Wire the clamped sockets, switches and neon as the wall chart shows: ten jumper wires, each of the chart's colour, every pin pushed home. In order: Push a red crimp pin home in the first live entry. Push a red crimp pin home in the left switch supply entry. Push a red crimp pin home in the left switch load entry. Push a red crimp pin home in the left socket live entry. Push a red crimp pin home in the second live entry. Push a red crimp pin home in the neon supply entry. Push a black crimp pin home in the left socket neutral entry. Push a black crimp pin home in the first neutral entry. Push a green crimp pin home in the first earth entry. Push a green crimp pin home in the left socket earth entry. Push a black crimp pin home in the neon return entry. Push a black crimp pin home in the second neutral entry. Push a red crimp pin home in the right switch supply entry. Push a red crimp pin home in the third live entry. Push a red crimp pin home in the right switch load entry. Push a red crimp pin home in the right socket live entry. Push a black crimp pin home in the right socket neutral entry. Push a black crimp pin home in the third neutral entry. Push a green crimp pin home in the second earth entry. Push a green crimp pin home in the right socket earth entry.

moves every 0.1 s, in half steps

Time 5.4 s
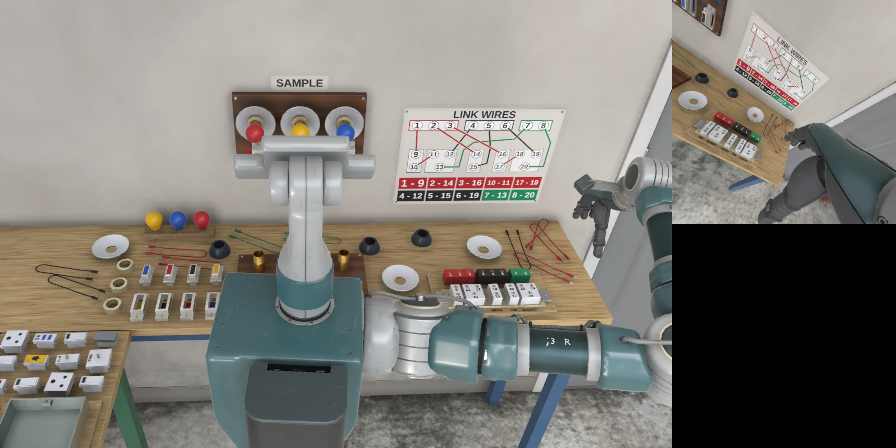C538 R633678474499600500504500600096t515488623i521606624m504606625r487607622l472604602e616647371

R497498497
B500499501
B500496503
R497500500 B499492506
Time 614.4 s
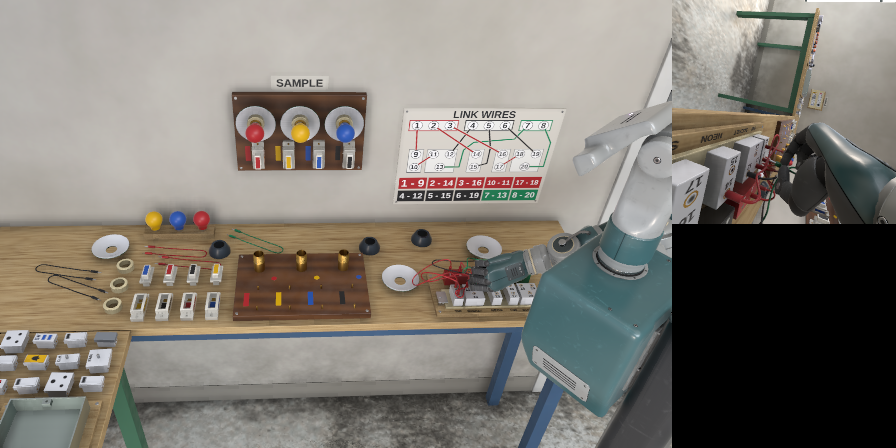C538 R593742507443556561427500432000t517538607i519552609m506545563r490542556l478542551e706670504

hold
hold
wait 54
R500500494507500504500
R501502493514500511500
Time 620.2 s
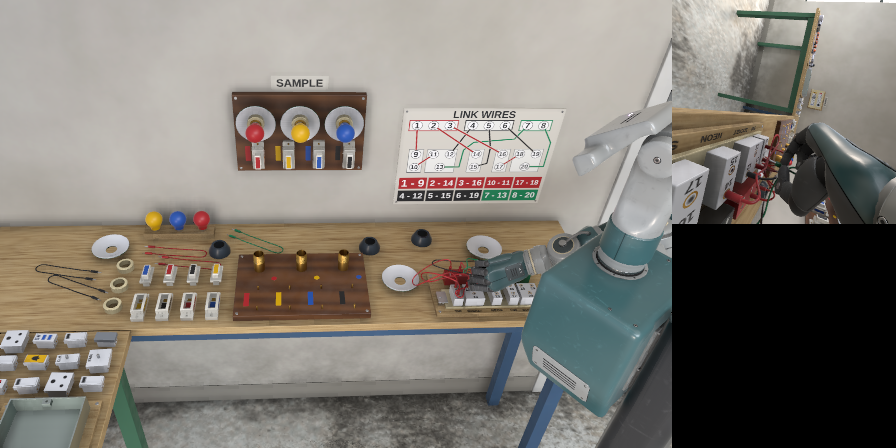C538 R593742507443554562427500432000t517538607i519552609m506545563r490542556l478542551e706670504

R503504491520500517500
R501506490524500521500
R503508489526500522500
R503510489526500522500
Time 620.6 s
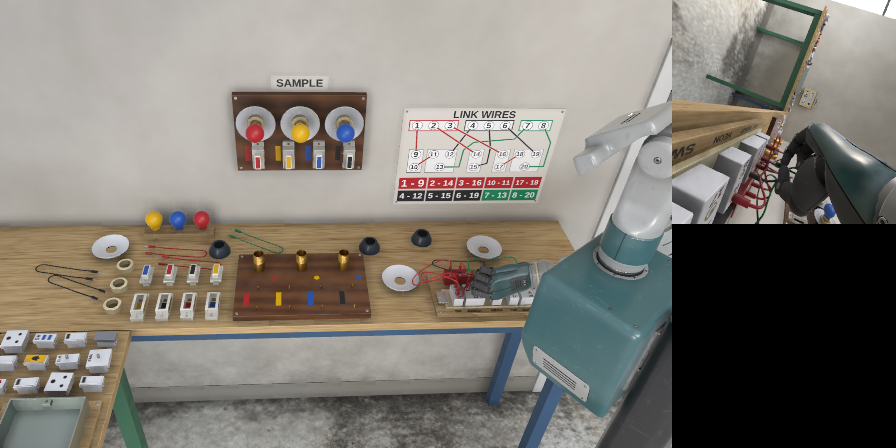C538 R594743506437535569426501432000t517538607i519552609m506545563r490542556l478542551e705674504

R501510490521500518500
R501510490514500514500
R501510493509500508500
R501510496507500504500
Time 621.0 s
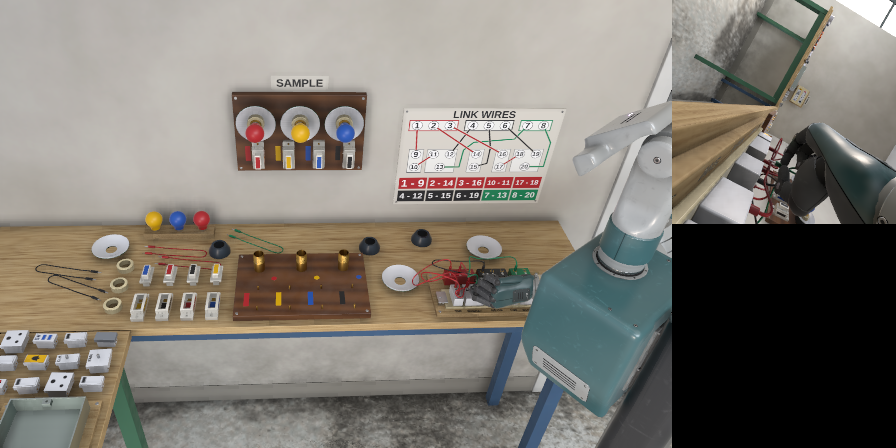C538 R594745505434521572426500432000t517538607i519552609m506545563r490542556l478542551e703678506

hold
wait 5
R499500499
hold
hold
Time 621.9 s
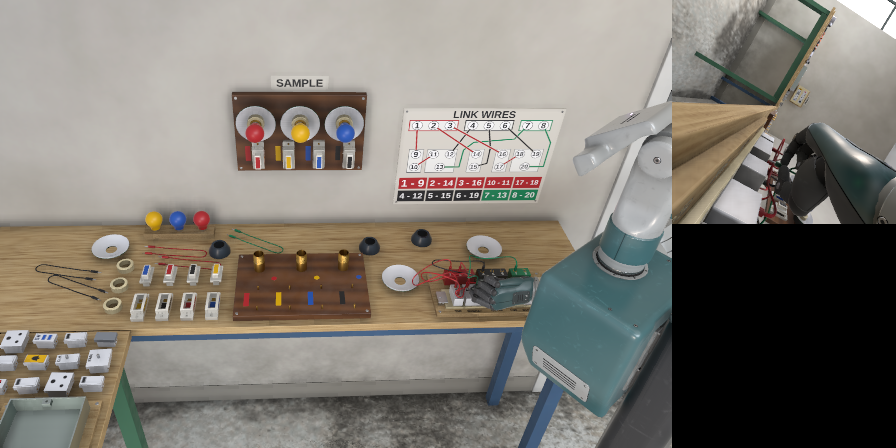C538 R594746505434519573426501433000t517538607i519552609m506545563r490542556l478542551e702679506

R500498497
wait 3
R499502496
R499506496
R500510497
R500510497
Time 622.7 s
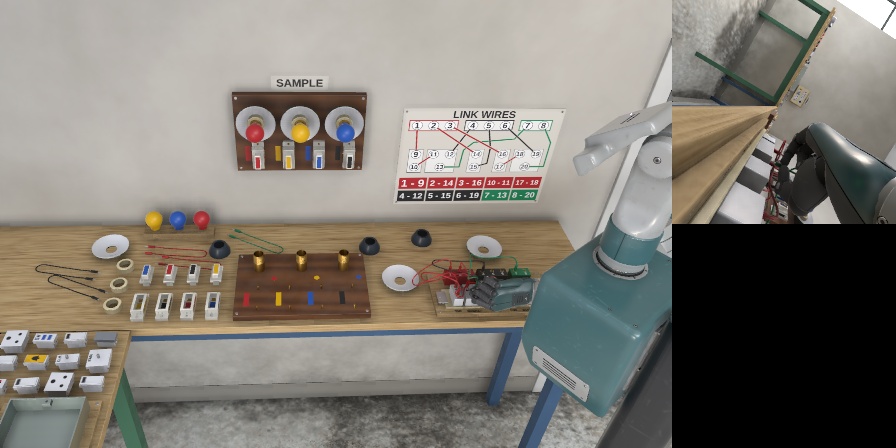C538 R594747505434519573426501433000t517538607i519552609m506545563r490542556l478542551e702680506

hold
hold
hold
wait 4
R499504499
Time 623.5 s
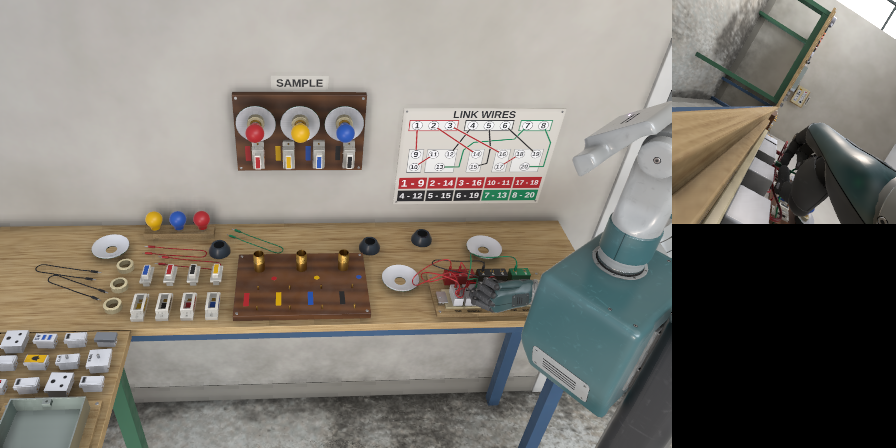C538 R594748505434519573426501433000t517538607i519552609m506545563r490542556l478542551e701680506

R499508499
hold
R500504497
hold
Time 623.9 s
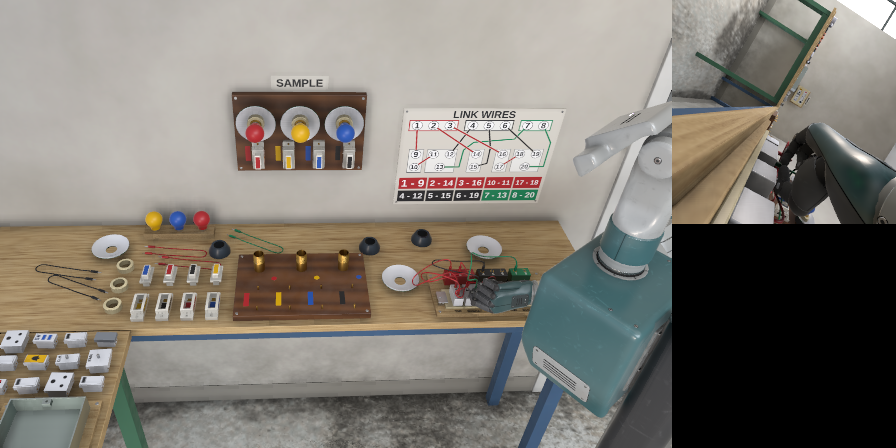C538 R594748505434518573426501433000t517538607i519552609m506545563r490542556l478542551e701681507

hold
R500502497
R500500497499498501500
R500502497
R500504497
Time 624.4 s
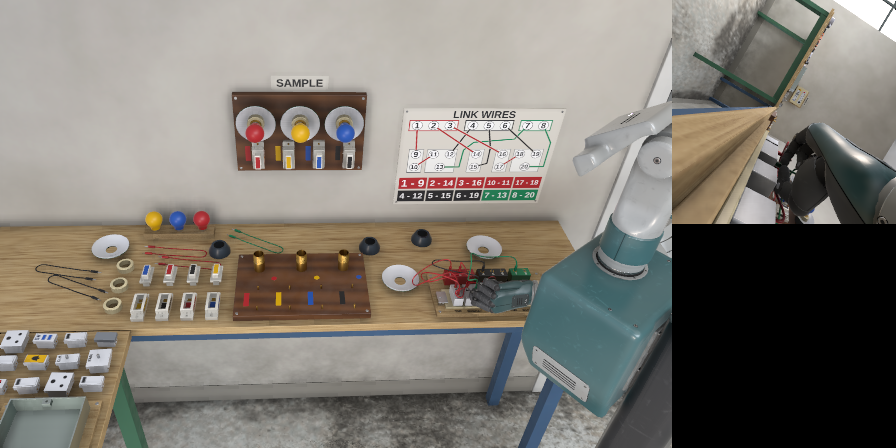C538 R594748505433518572427500432000t517538607i519552609m506545563r490542556l478542551e701681506

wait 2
Rt505525481i506476479m500500501l500500501
R500502497497500497500t503515490i503487489m500499505r500499504
R500498500490500490500t501502497i500501497m500500506r500498508l500499504
R499496501480500483500t501497500i499506499m500499509r500499506l501498505
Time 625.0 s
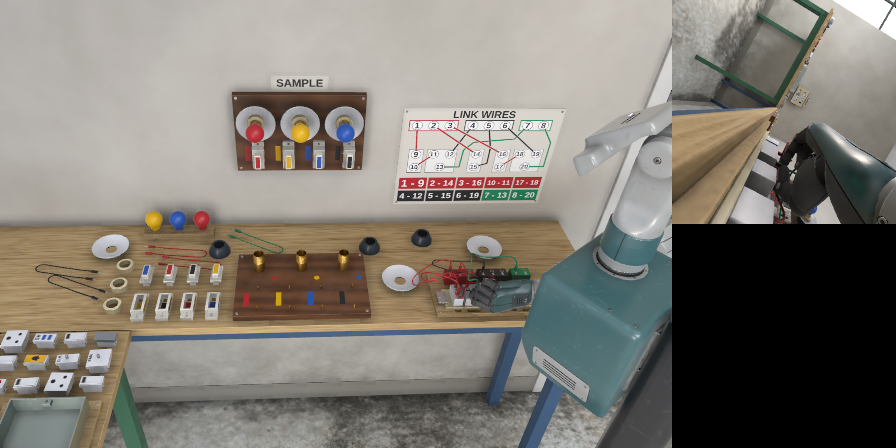C538 R594749505434522571427500432000t517539606i519553608m506544567r490541560l478542553e702680506

R499490501470502473500t501496500i499506499
R497488500463500466500i499505500m500499504r500500502l500500502
R497488497466500472500i500502500m500500502l500500502
R497492497476500482500i500500501r500500502
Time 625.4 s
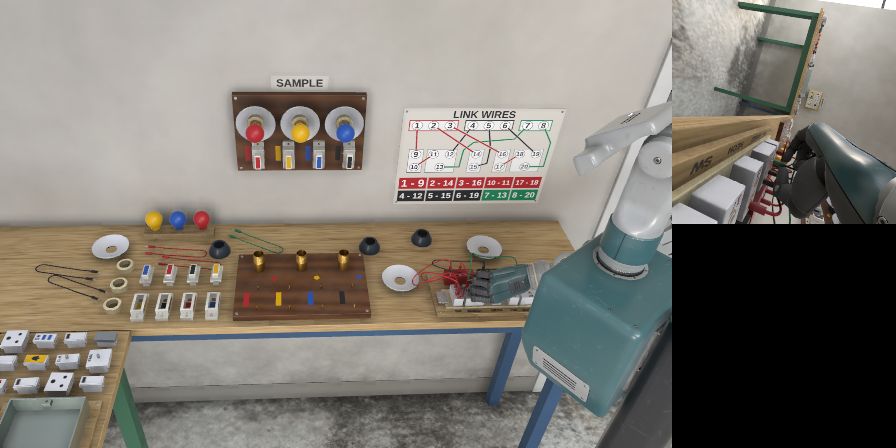C538 R595748505442551563426499432002t518535606i518560607m506543574r490541564l478540557e705673504

R497494497482500485500t500500501r500500502
R497496497483500486500i500499500l500500501
R497496497483500486500t500501500e493484510
R497496497482500485500
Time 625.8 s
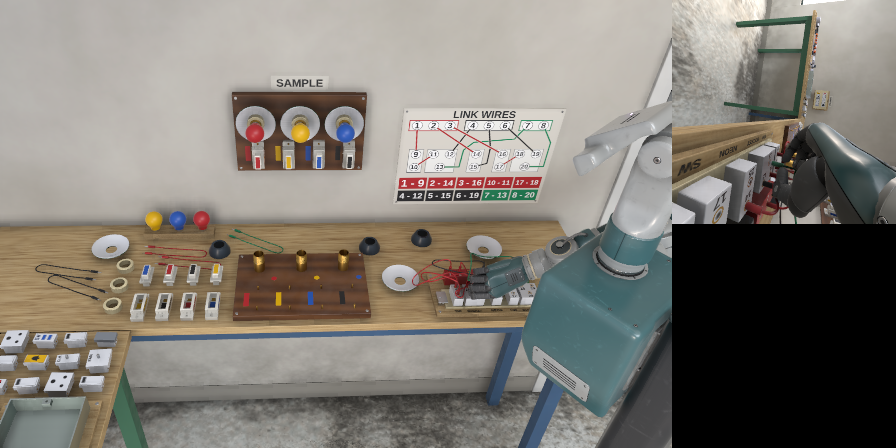C538 R595748505447564555426498432001t518535607i518559608m506543574r490541566l478540558e705671505

R494494497483500486500l500499501
R496494496484498487500l501499501
R499498499486498489500
R499498499487500490500e486478514
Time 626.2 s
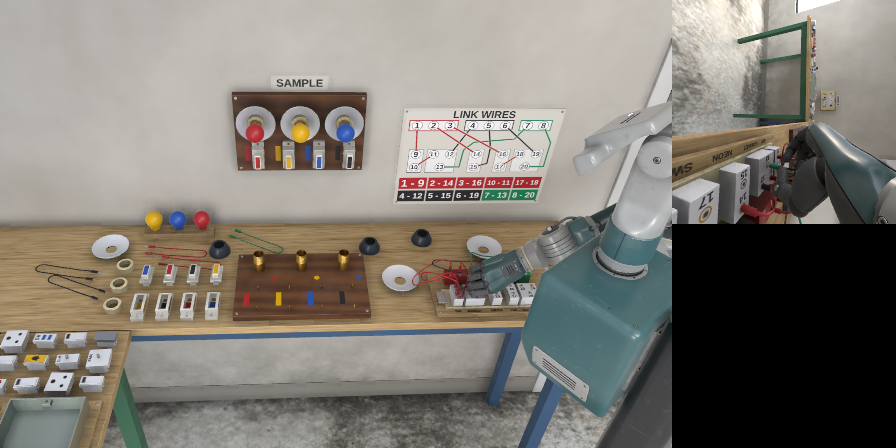C538 R594747505453575547427497432001t518536606i518559608m506543574r490541566l479539559e701665509

R500500500487502487500
R499498499487500487500
R497498500487500487500
R497498497486500489500
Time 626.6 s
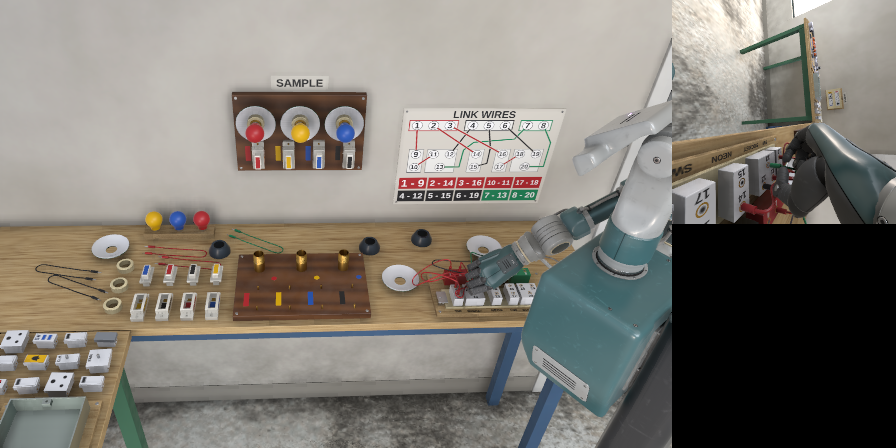C538 R595747505459582541427497432001t518536606i518559608m506543574r490541566l479539559e698661511

R499498496484500487500
R497498497482498485500
R496498496477498480500e475488517
R496498496474498478500
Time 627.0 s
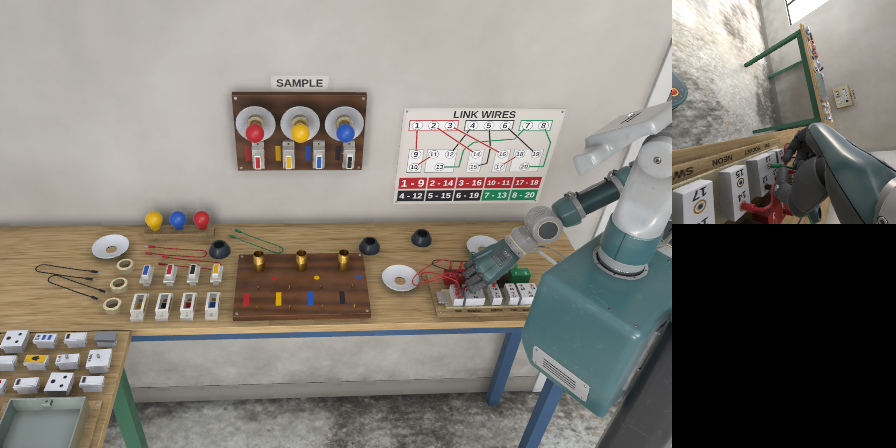C538 R595747505470591528427497432001t518536606i518559608m506543574r490541566l479539559e694658514

R496498496473498476500e479504516
R499496499469498475500e477516514
R499498499466498472500e470518519
R499496499470498476500e469518517
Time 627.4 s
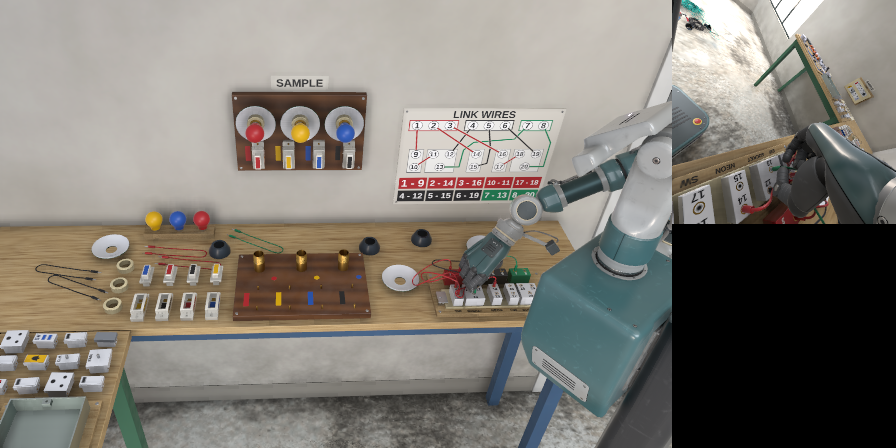C538 R595747504487599507427495432000t518536606i518559608m506543574r490541566l479539559e688660518

R497498497479500482500e479518513
R499498499489500489500
R500500497m499500501
hold
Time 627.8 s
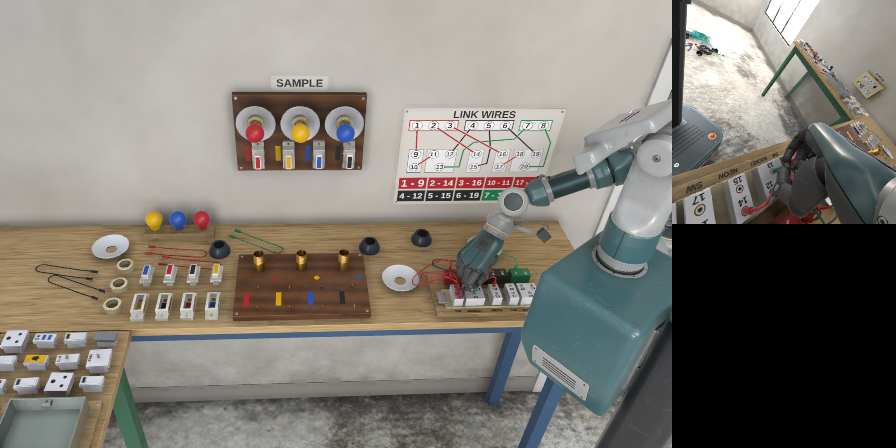C538 R595747504496600496427495432000t518536606i518559608m506543574r490541566l479539559e684662520

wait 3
Rm500501500
hold
R501502496m501501500
Rm501500501
R500500497
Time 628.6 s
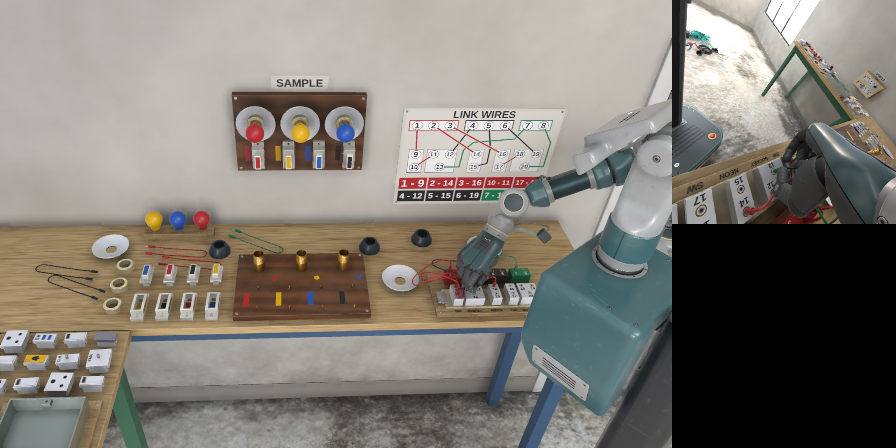C538 R595747504496600497427495432001t518536606i518559608m506544574r490541566l479539559e685662520

hold
Rt499501500i500498500
R501502499t500504500i501495500
R500502500m499500500
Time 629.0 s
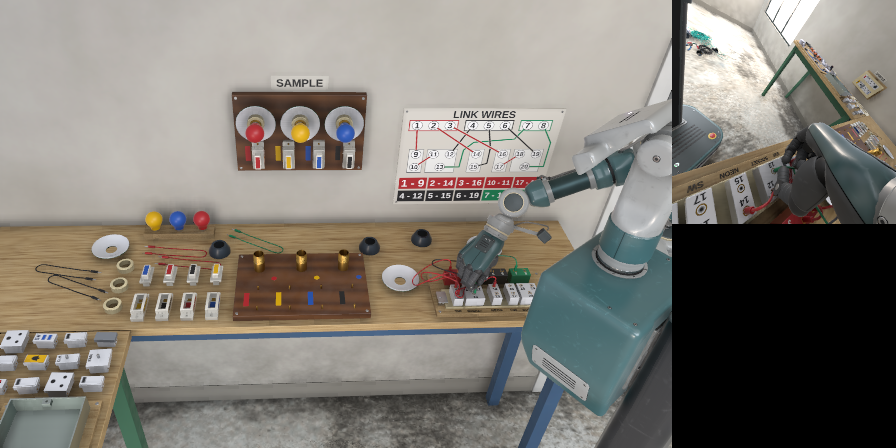C538 R595747504496600497427495432000t518538606i519556608m507544575r490541566l479539559e685662520

R500502500t500503500i500495500
Rt500503500i500495499
hold
R500502497t500504500i501495499
R500504497
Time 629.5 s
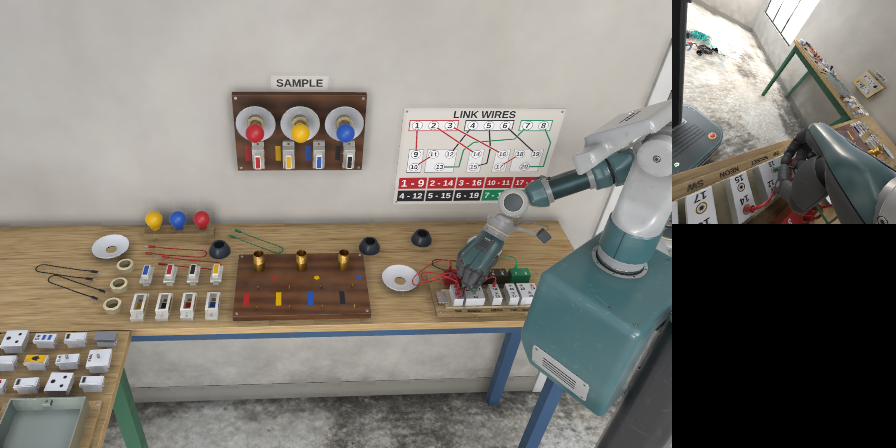C538 R595748505496600497427495432000t517540607i519553609m506544574r490541566l479539559e684662520

R500508497t501504497i501495497r500500499
R500516497t502515489i503485489m500500497r500500497l500500498
R500526497t504524481i505477481
R501530499t505527479i506475479m501500497r500500497l501500497
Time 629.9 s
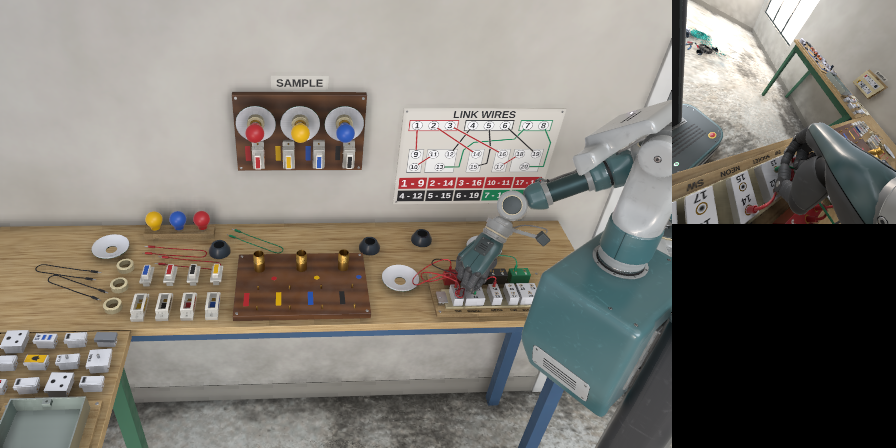C538 R595750504496600496427495432000t518541605i519552607m506544572r490541564l479539558e684663520

R501532499m501500497r500500497
R501534499m500500497l501500498
Rt504526481m500500497r499500497l500500498
Rt504526482i505475482m500500497l500500498
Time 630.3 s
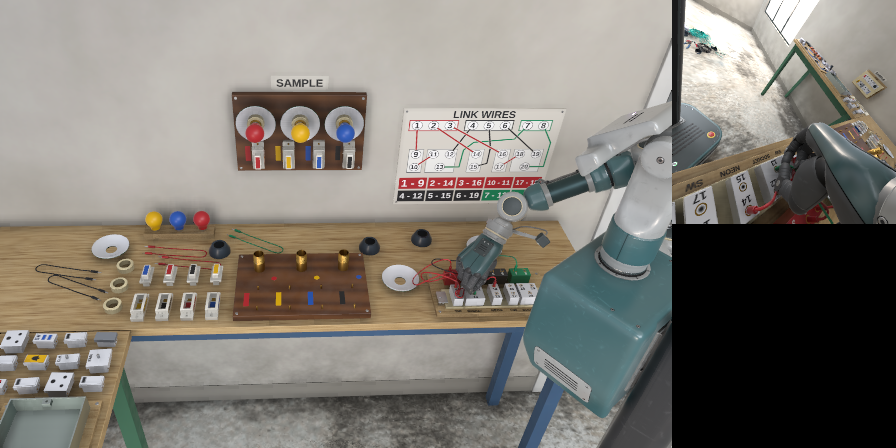C538 R595750504495600497427495432000t518541604i519553605m506544568r490540561l479539555e683664520

R504530499m500500497r500500497l500500498
Rm500500497r500501497l500501498
Rm500500497l500501498
Rm500500497r500501498
